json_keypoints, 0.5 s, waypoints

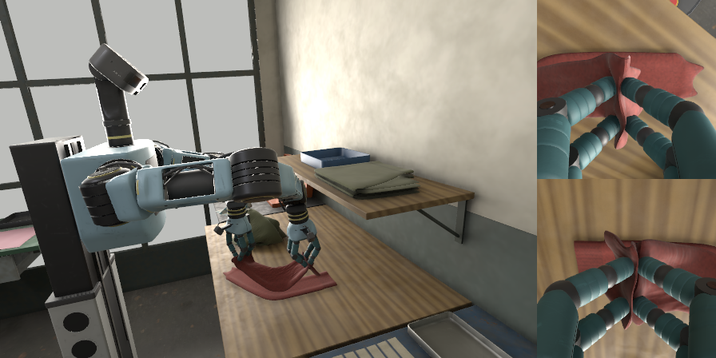R 522 -87 121, 14 0 -99, -99 0 -14, 1, tips 19 -1 129, 19 16 129, -19 12 129, -19 -5 127. L 337 30 119, 0 -1 -100, -54 84 0, 0, tips 18 2 131, 19 -14 132, -19 -12 132, -19 5 132. Base. Camera 231 -821 589, 24 94 -25, 96 -27 -8
{"right": {"points": [505.0, -86.9, 239.4, 532.4, -87.1, 122.1, 512.0, -87.0, 119.1], "thumb": [18.6, -1.3, 128.8], "index": [18.6, 15.5, 129.5], "middle": [-18.6, 11.6, 128.7], "ring": [-18.6, -4.5, 127.4]}, "left": {"points": [337.3, 31.0, 239.1, 331.6, 38.7, 119.0, 342.4, 21.9, 119.1], "thumb": [18.3, 2.1, 131.2], "index": [18.6, -13.5, 132.1], "middle": [-18.6, -11.5, 132.0], "ring": [-18.6, 5.0, 131.7]}, "base": [0.0, 0.0, 0.000]}

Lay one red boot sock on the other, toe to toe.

{"right": {"points": [509.7, -70.2, 188.1, 544.7, -70.9, 72.9, 525.2, -70.9, 68.7], "thumb": [18.6, 15.3, 118.5], "index": [18.6, -12.4, 113.9], "middle": [-18.6, -12.7, 115.4], "ring": [-18.6, 16.9, 113.8]}, "left": {"points": [353.9, 30.3, 187.5, 336.5, 58.4, 71.7, 347.2, 41.9, 67.8], "thumb": [18.3, -19.9, 117.2], "index": [18.6, 22.6, 109.7], "middle": [-18.6, 24.4, 109.0], "ring": [-18.6, -27.2, 107.9]}, "base": [0.1, -0.2, 0.000]}
